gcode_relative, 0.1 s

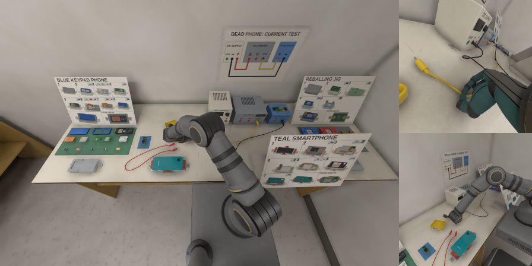R 476 213 -2, 25 6 -97, 23 -97 0, 0, tips 15 31 90, 17 42 92, 5 38 53. Base. Camera 12 159 736, 57 0 -82, 0 -100 0

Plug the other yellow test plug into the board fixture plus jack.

G4 P0
